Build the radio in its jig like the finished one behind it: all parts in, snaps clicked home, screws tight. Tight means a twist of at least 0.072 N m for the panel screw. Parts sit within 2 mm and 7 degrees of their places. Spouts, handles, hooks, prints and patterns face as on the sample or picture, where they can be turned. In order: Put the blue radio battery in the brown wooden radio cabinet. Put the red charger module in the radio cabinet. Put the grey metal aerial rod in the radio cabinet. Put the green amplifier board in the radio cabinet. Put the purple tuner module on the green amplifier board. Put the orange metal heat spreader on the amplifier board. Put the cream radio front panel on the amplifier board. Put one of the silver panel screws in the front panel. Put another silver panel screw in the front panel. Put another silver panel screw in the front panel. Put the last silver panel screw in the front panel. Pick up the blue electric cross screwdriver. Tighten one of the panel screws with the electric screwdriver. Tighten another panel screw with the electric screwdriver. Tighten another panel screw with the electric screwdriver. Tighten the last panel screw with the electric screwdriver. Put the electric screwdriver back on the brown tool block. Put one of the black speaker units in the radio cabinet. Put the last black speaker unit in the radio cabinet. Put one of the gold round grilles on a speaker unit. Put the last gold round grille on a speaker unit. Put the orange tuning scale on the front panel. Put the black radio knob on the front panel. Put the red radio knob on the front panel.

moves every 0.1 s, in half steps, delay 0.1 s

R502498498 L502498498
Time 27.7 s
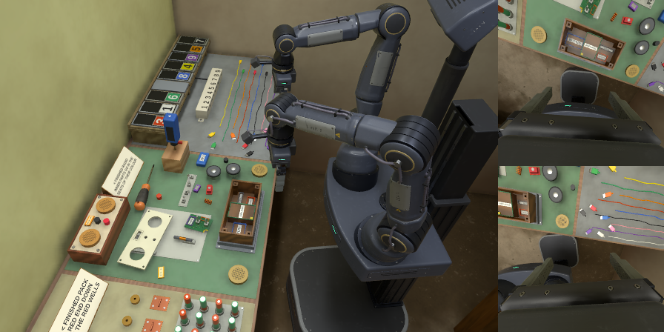C546 R530701518500600500491500600110e607629523 L524705439500600500491500600110e583629390

B502497498
B506488492
L502500502 B512477485
B518466477
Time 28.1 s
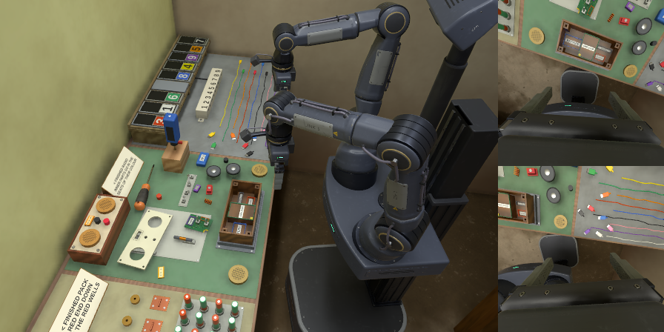C546 R530701522500600500493500600110e607629525 L522705442500600500493500600110e581629392

B523457471
B526449467
B527445465
B528444463
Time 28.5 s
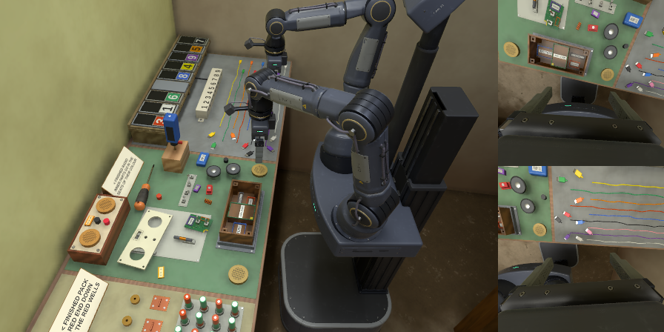C546 R524701553500600500503500600110e601629549 L508705474500600500503500600110e562629419

B528443462
B527446464
B524453469
B520462474
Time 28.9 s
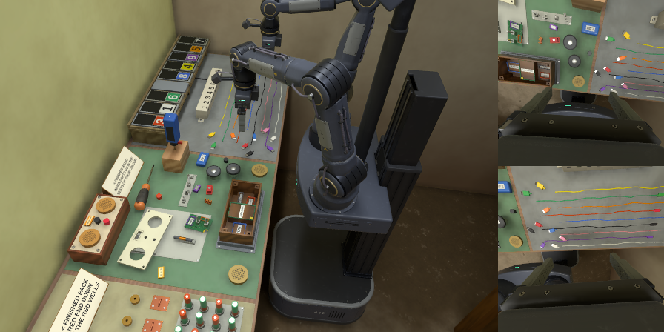C546 R523701585500600500513500599110e599629572 L499705508500600500513500599110e546629447

B515472481
B509482488
hold
hold
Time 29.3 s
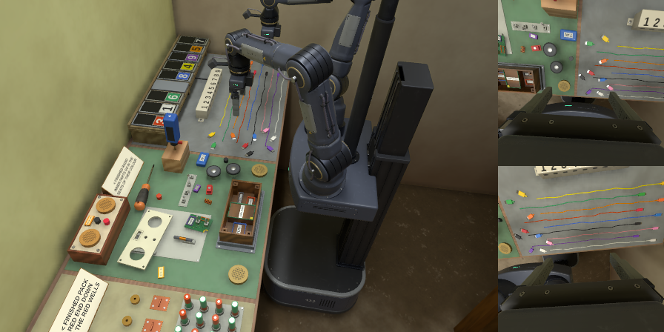C546 R523701596500600500517500599110e599629580 L496705521500600500517500599110e541629457

hold
hold
hold
hold
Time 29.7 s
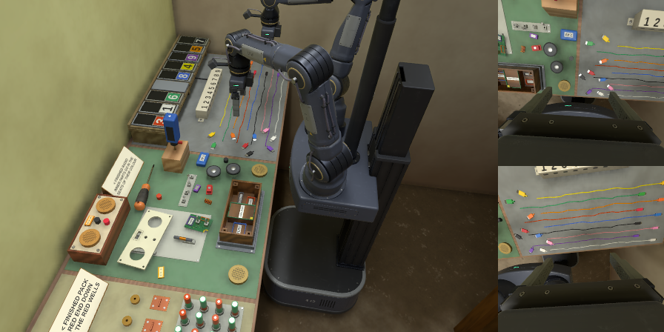C546 R523701595500600500517500599110e599629580 L496705520500600500517500599110e541629458

hold
L498498496500496500460
L494498495500490500460
L486498495498480502460
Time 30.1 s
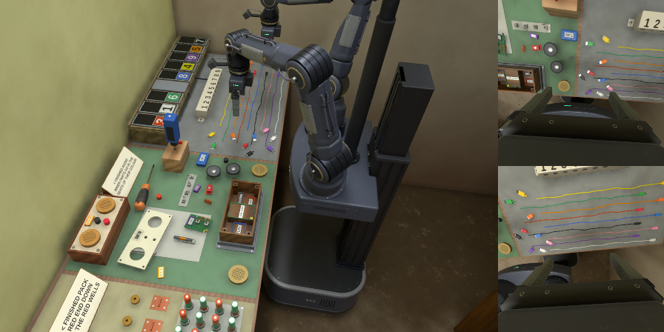C546 R523701595500600500517500599110e599629580 L496705520500600500514500599103e540629458

L479498492496472502460
L475498490496466502464
L473498489496464502500
L473498489496462504500
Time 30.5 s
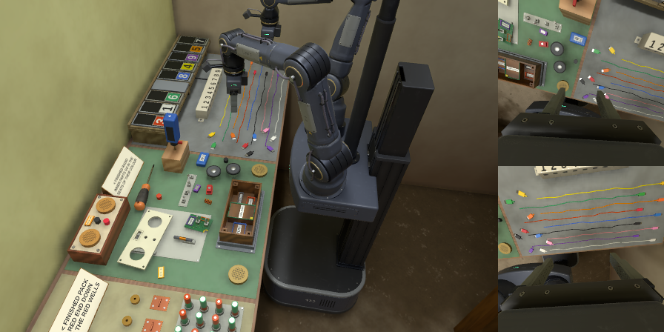C546 R523701595500600500517500599110e599629580 L490704518500600497490503599053e539629461

L473498489498462504500
L473498489498462504500
L471498489496462504500
L471498491496464504500
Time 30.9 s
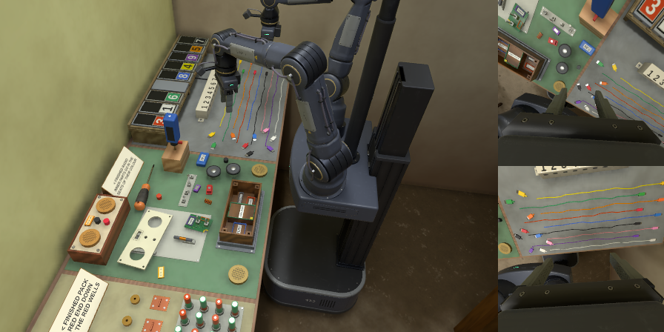C546 R523701595500600500517500599110e599629580 L483704516499600494462505592053e537630464

L473498489498464504500
L473498489498462504500
L471500489495462506500
L471500489495462506500
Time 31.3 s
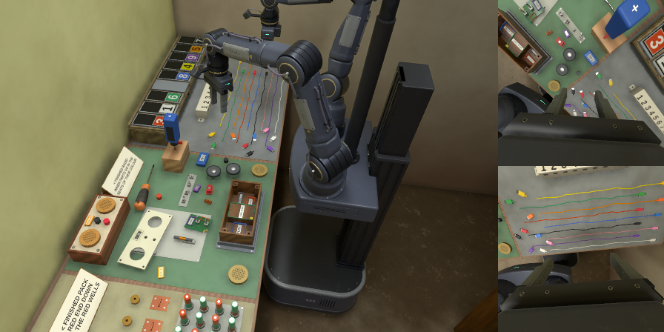C546 R523701595500600500517500599110e599629580 L477704514498600490438506578053e535631468

L471500489497462506500
L473500489497462506500
L473500489497462506500
L473500491497464506500
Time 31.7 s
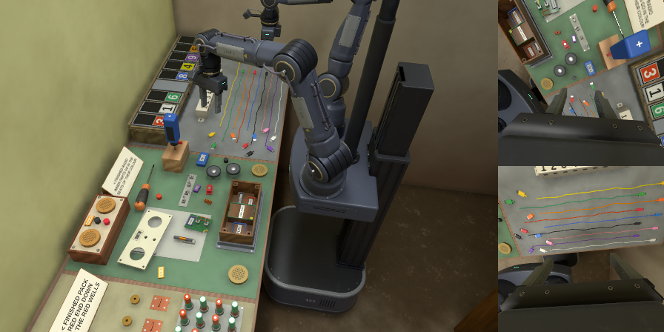C546 R523701595500600500517500599110e599629580 L471705513498599488420505560053e533633471

L471502489497464506500
L471504489497464506500
L473504489497466508500
L479504490497470506500
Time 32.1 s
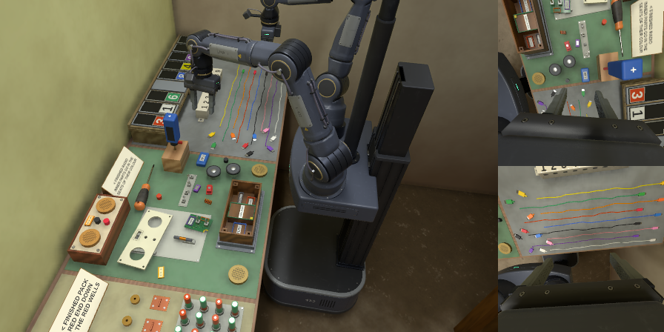C546 R523701595500600500517500599110e599629580 L464705511497599485406502533053e530635476

L485502493498478504500
L490504495500486504500
L494504497500492504500
L498504498500496502500
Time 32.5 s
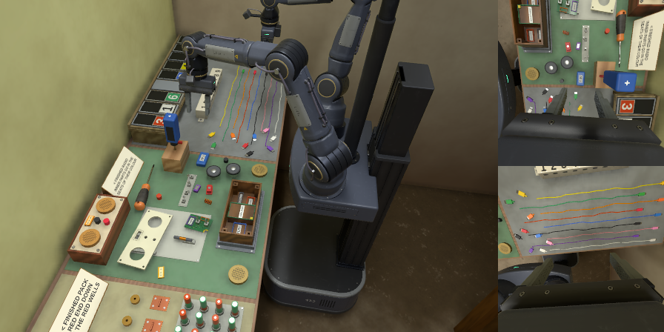C546 R523701595500600500517500599110e599629580 L461706510496599483402500522053e529636478

L500502498500498500500
hold
L502500498
hold
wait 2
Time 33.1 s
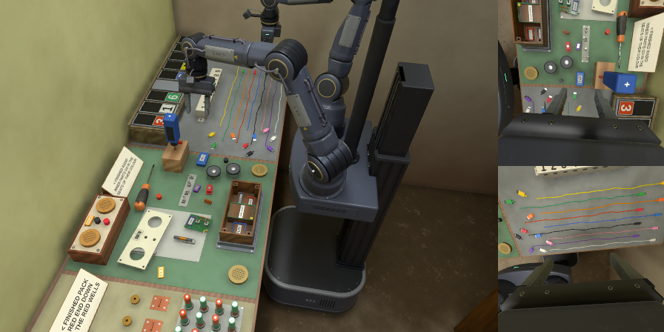C546 R523701595500600500517500599110e599629580 L461707510496598483402500520053e528636478

hold
hold
L504498496
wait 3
L500510498
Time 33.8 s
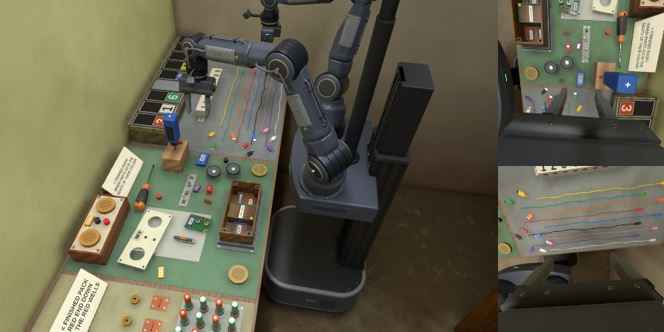C546 R523701595500600500517500599110e599629580 L461707510496598483402500520053e529636478

L502526498
L502552498504500500500
L502578498508498499500
L502600498510498497500
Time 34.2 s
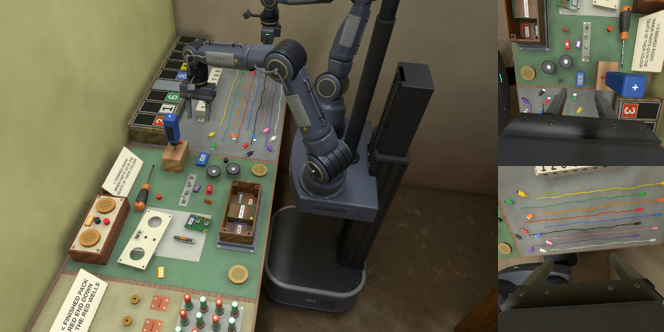C546 R523701595500600500517500599110e599629580 L461718510497599486402500520053e527637478

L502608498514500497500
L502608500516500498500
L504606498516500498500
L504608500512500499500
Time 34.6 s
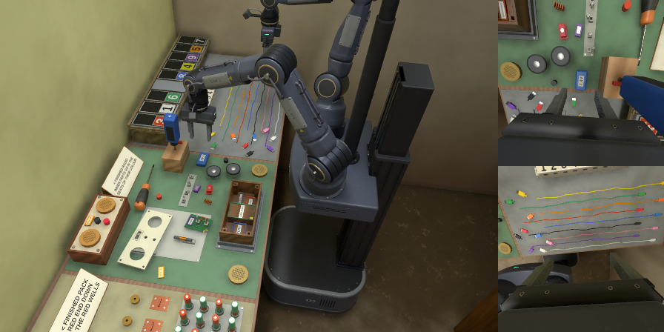C546 R523701595500600500517500599110e599629580 L462742510499600496402500520053e520642478

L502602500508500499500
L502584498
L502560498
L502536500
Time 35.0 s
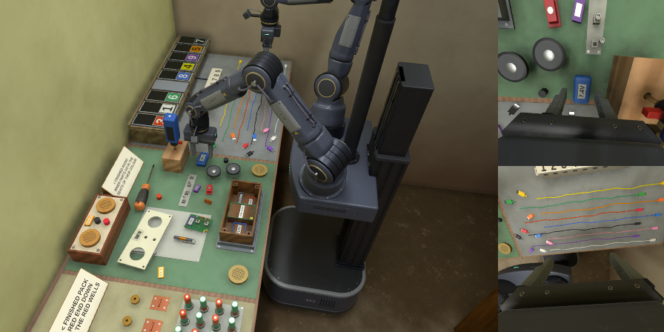C546 R523701595500600500517500599110e599629580 L462760510500600499402500520053e512648482

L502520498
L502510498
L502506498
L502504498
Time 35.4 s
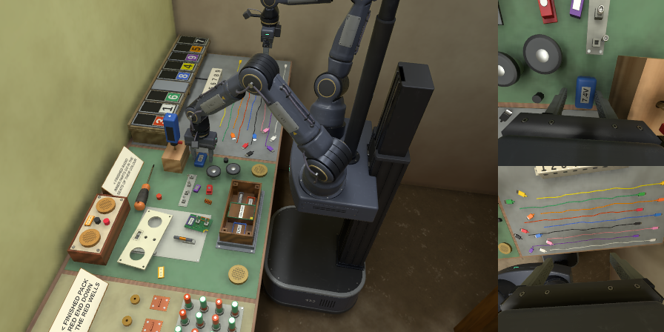C546 R523701595500600500517500599110e599629580 L461763510500600500402500520053e511650483

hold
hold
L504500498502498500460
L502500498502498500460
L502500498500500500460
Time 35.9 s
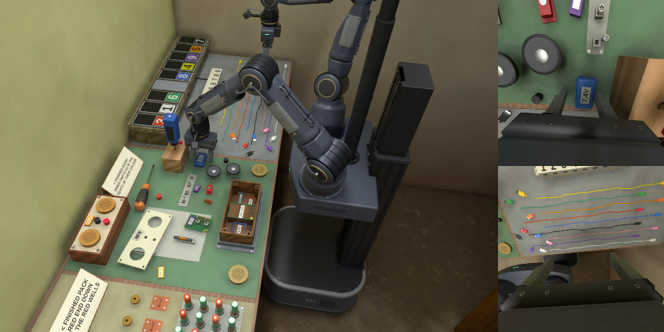C546 R523701595500600500517500599110e599629580 L462763510500600500402499519053e511650482

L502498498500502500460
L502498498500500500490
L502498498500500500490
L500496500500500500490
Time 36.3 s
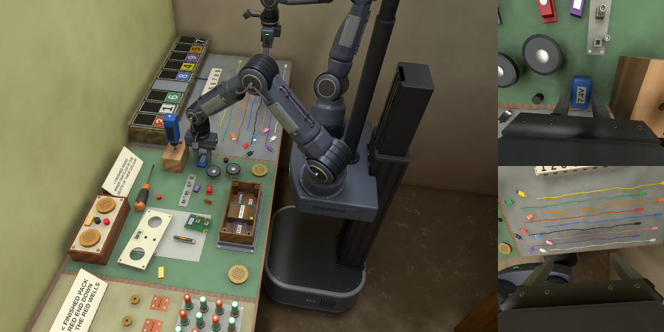C546 R523701595500600500517500599110e599629580 L462764510500600500402500519036e511650482

L502492500
L504484498
L508476497
L515472495
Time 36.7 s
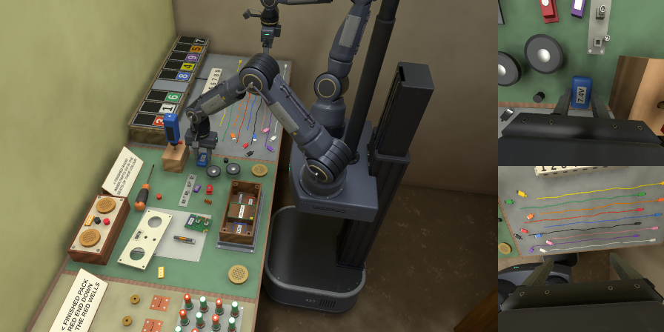C546 R523701595500600500517500599110e599629580 L462762510500600500402500519036e512649482

L519466492500504500500
L519460488500510500500
L516466479500520500500
L515476473500528500500
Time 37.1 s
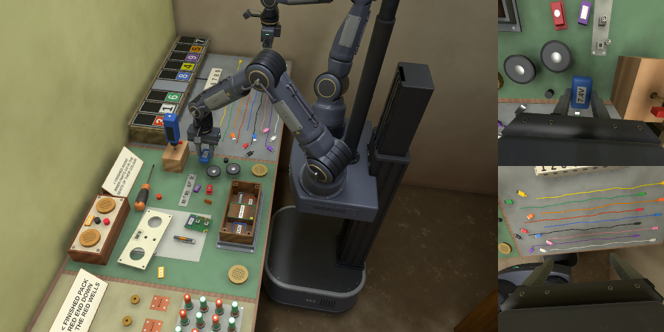C546 R523701595500600500517500599110e599629580 L465754508499600500403499524036e517643477

L513482467500534500500
L513484465500536500500
L514486463500538500500
L516488463498538500500
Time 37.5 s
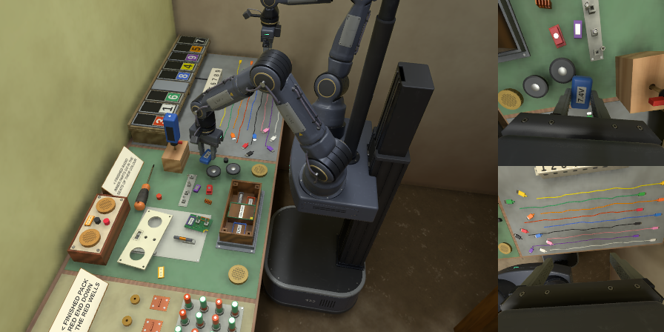C546 R523701595500600500517500599110e599629580 L468751501500600500412499548036e519640469

L516490463498536500500
L516490463500536500500
L516490463500538498500
L516490463500538500500
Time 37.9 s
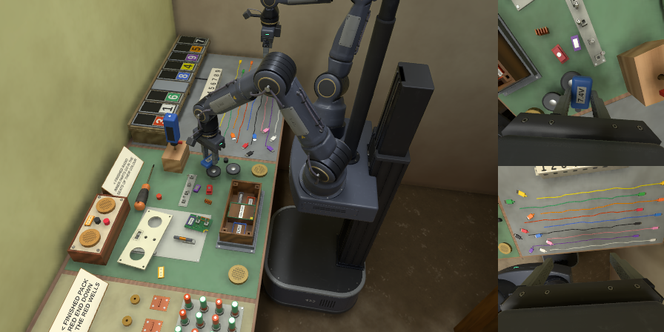C546 R523701595500600500517500599110e599629580 L471749494500600500429500570036e521638462

L513490465500538500500
L516492463500538500500
L516492463500538500500
L516492463500538500500
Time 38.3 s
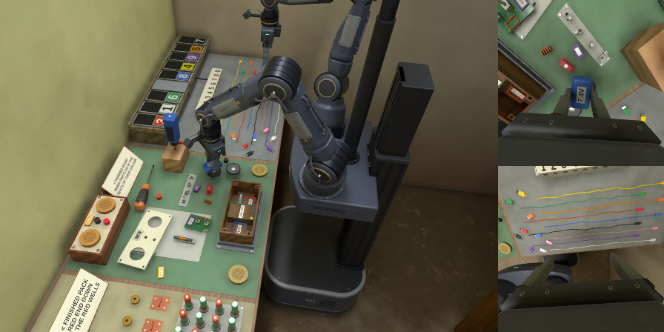C546 R523701595500600500517500599110e599629580 L474747487500600500449500586036e523637456

L513492465500538500500
L515492465500538500500
L515492465500536500500
L516492463498538500500
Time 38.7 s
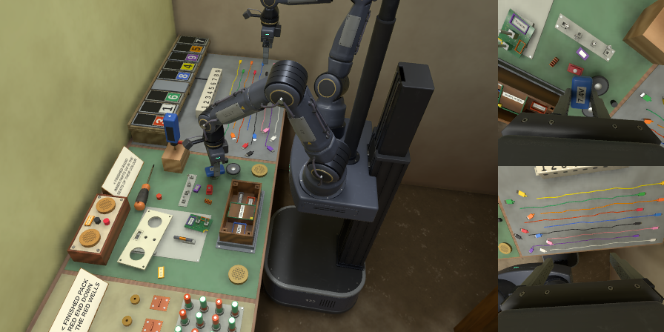C546 R523701595500600500517500599110e599629580 L477746479500600500478500598036e528635448

L516494463498538500500
L514494463500538500500
L516494463500538500500
L515494465500538500500
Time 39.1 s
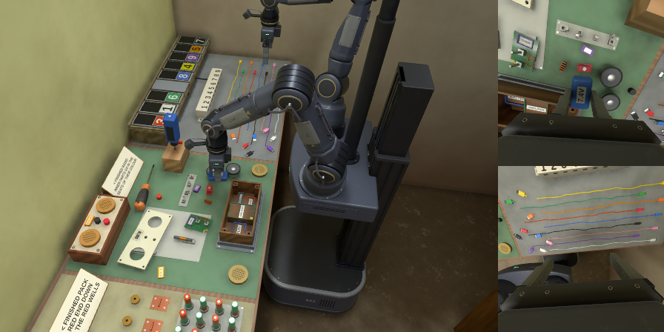C546 R523701595500600500517500599110e599629580 L480745471500600500507500600036e532634442

L515494465500538500500
L515494465500536500500
L513494465500536500500
L516494463500538500500
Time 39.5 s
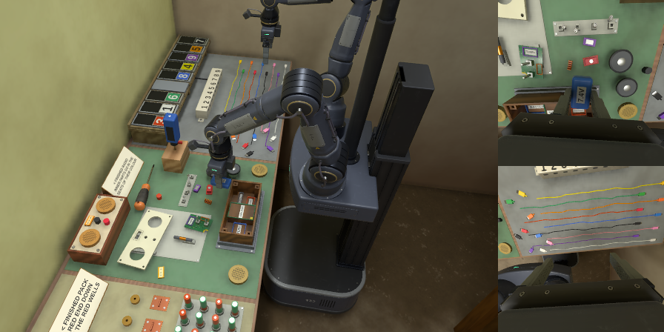C546 R523701595500600500517500599110e599629580 L482744463500600500534500594036e536633437

L516496463500538500500
L515496465500538500500
L515494465498538500500
L515494465498538500500
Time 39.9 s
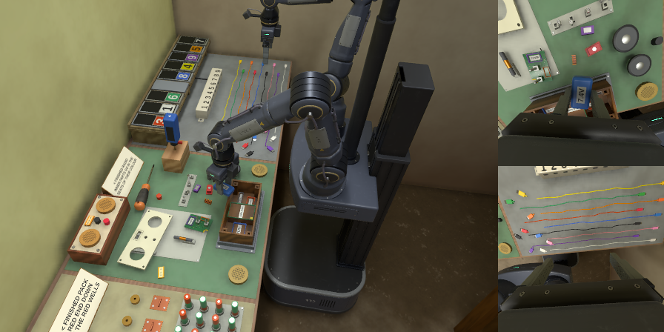C546 R523701595500600500517500599110e599629580 L485743456500600500560500580036e541633434

L515496465500538500500
L516496463500538500500
L516496463500538500500
L515498465500538500500
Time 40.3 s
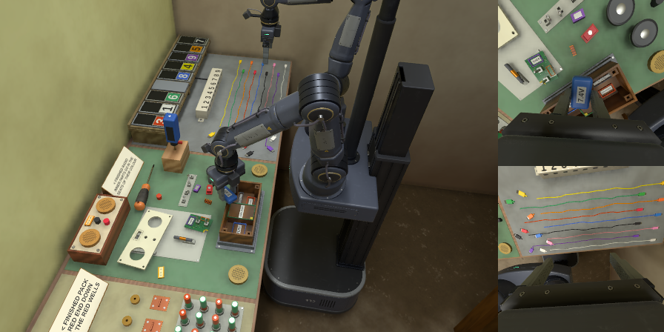C546 R523701595500600500517500599110e599629580 L488743448500600500580500560036e545632431

L515498465500538500500
L515496465500538500500
L516496463500538500500
L515498465500538500500
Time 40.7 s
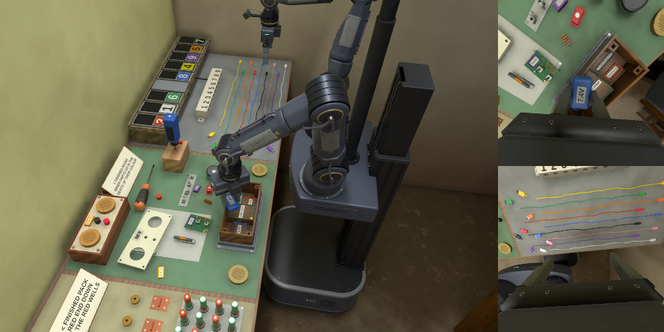C546 R523701595500600500517500599110e599629580 L491742441500600500592500539036e548632430

L515500465498538500500
L513500465498538502500
L513502465500536502500
L515502467500536500500
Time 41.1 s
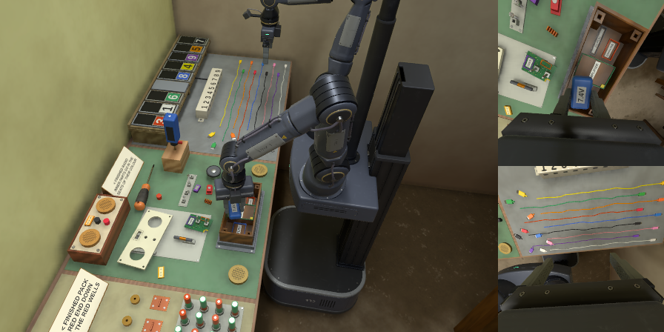C546 R523701595500600500517500599110e599629580 L494743433500600500600500508036e552631429

L513504473500530500500
L510504479500522500500
L507504487500514500500
L505504492500510500500
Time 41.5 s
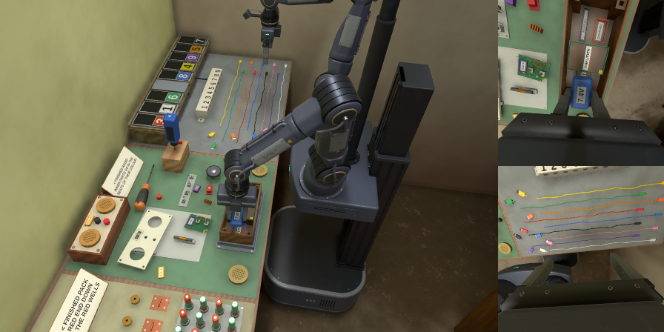C546 R523701595500600500517500599110e599629580 L496744427500600500599500488036e553631429

L502504496
L502502498500502500500
hold
hold
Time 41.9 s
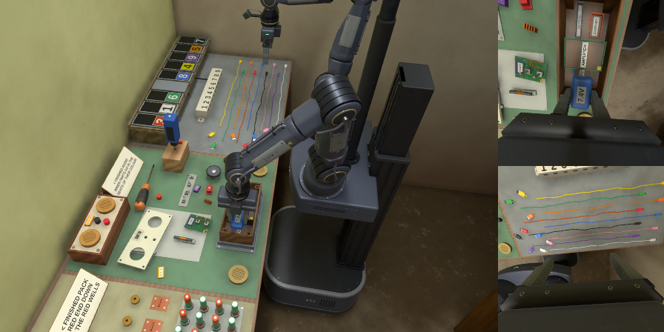C546 R523701595500600500517500599110e599629580 L496745427500600500599500485036e553632429

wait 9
L502502502
L502510502
L502528500
L504546498
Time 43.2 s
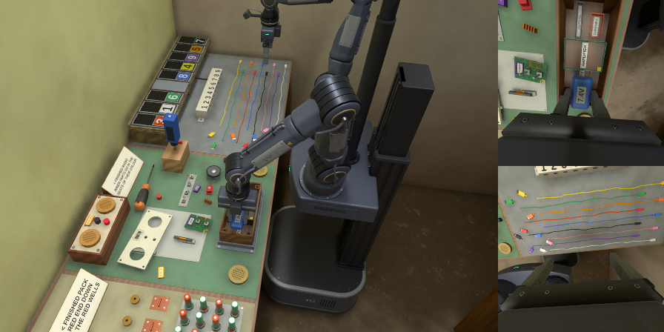C546 R523701595500600500517500599110e599629580 L496747427500600500599500485036e550632428

L502552500502500500500
L502548500
L502536500
L502524500
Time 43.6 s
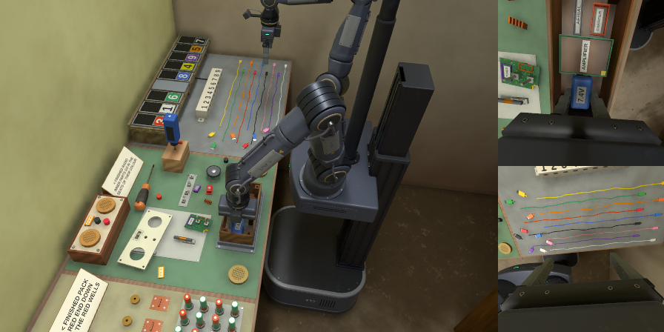C546 R523701595500600500517500599110e599629580 L496756427500600501599500485036e543635427

L502516500
L502508500
L502506500
hold
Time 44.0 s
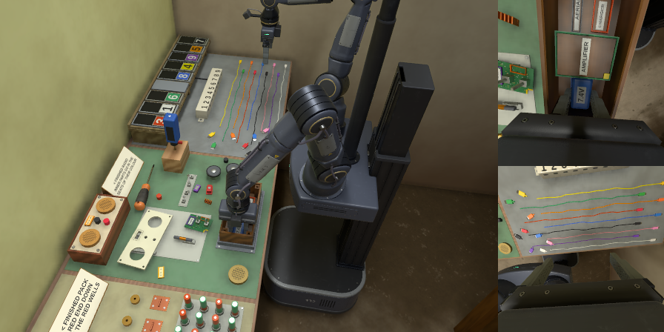C546 R523701595500600500517500599110e599629580 L497761427500600501599500485036e539636426

L500500500
L500500500
hold
hold
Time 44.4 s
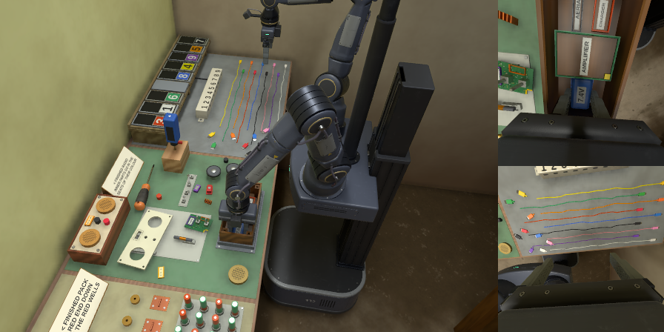C546 R523701595500600500517500599110e599629580 L496761427500600501599500485036e539636426

L502500500500500500510
L502500500500500500508
hold
hold
hold
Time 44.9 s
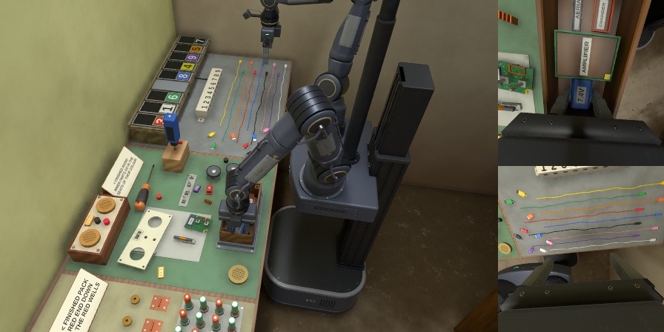C546 R523701595500600500517500599110e599629580 L497761427500600501599500485044e539637426

hold
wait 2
L502486500
L502468500
L500446500
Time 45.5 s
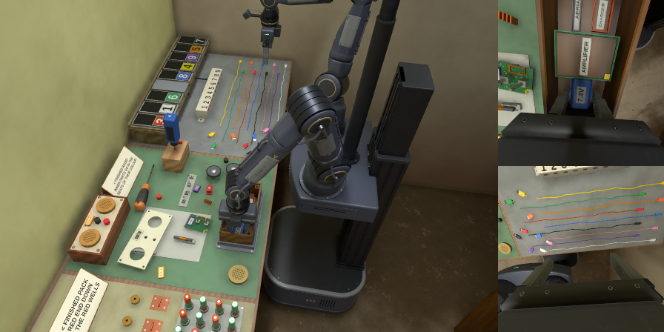C546 R523701595500600500517500599110e599629580 L497760427500600501599500485044e539636426

L502428500
L497430510
L490448525500498500500
L476470546500496500500
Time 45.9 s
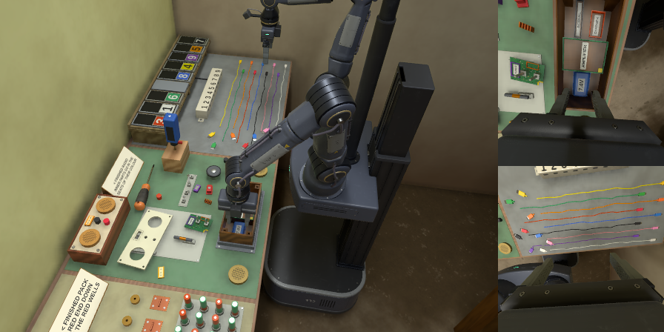C546 R523701595500600500517500599110e599629580 L496747428500600501599500485044e551632428

L461484569500494500500
L452494586500494500500
L451504592500492500500
L451512590500492500500
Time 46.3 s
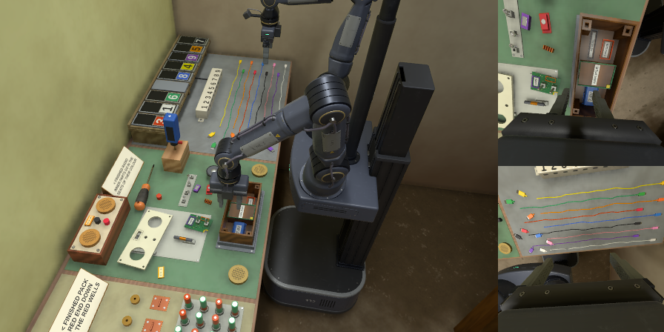C546 R523701595500600500517500599110e599629580 L487743444500600500599500489044e543633431

L451516592500492500500
L451518590500492502500
L454522584500492502500
L461526573
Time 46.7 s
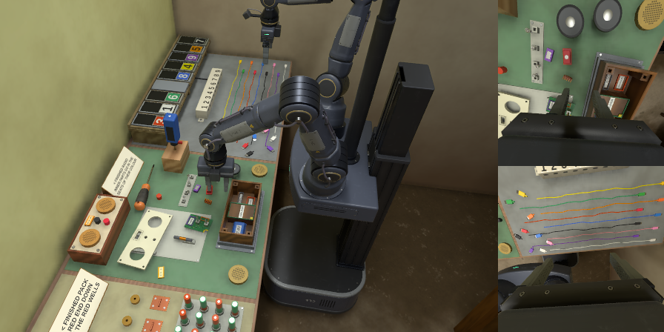C546 R523701595500600500517500599110e599629580 L478746461500600500600500495044e531636435

L470526557502496500500
L483520535
L490514519
L495510510500498502500
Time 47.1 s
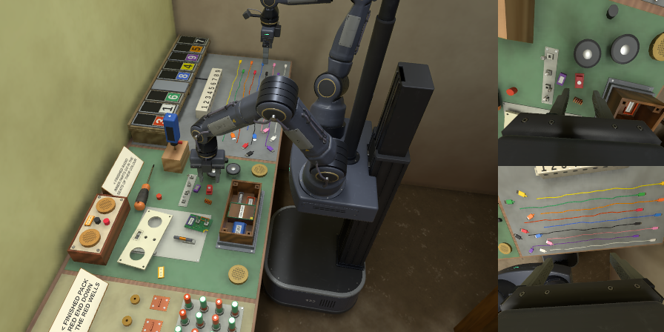C546 R523701595500600500517500599110e599629580 L471752474500600500600500498044e519641442

L500506502
L502504500500500500500
hold
hold
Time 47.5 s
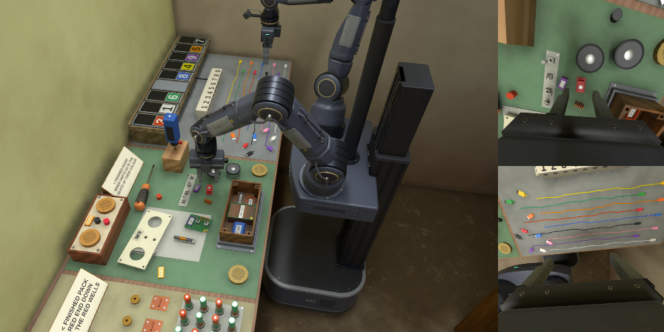C546 R523701595500600500517500599110e599629580 L470753475500600500600500499044e518641443

hold
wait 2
L502504498500500500486
L502512498
L502528498500498500500
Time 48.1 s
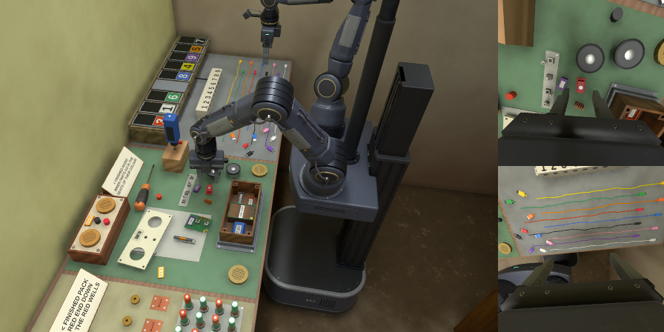C546 R523701595500600500517500599110e599629580 L470755475500600500600500499044e518642443

L500540498
L500538498
L502524500
L504514500
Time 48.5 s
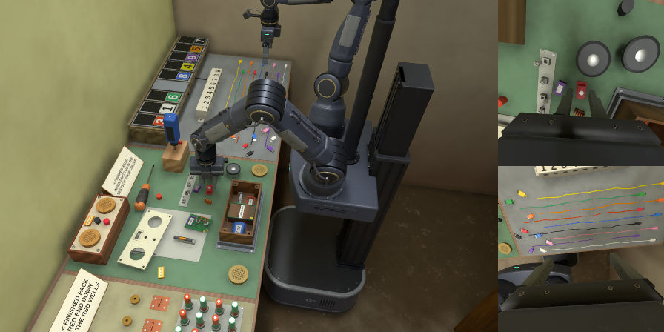C546 R523701595500600500517500599110e599629580 L470762474500600500600500499030e513645445

L502508498
L500504498
L502504498
hold
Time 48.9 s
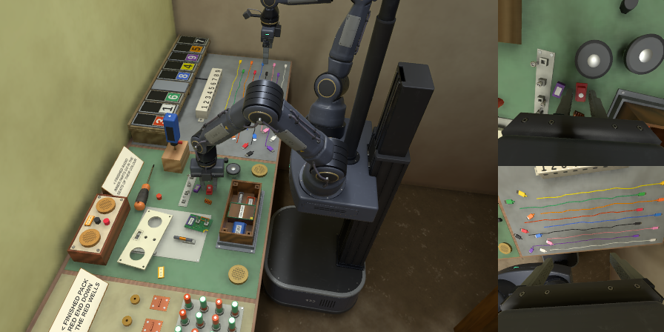C546 R523701595500600500517500599110e599629580 L470763474500600500600500500030e512646445

hold
hold
L500498500500498500470
hold
hold
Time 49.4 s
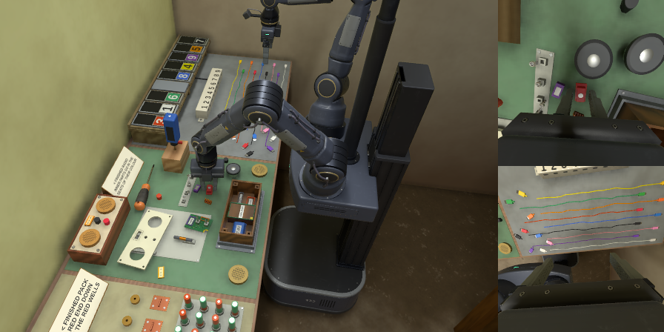C546 R523701595500600500517500599110e599629580 L470764474500600500600500500030e512646445

hold
hold
hold
hold
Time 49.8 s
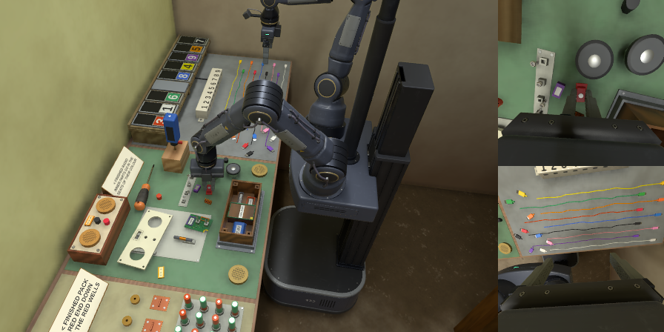C546 R523701595500600500517500599110e599629580 L470764474500600500600500500015e512646445

hold
L502494500
L502484500
L508464497500502500500
L519442492
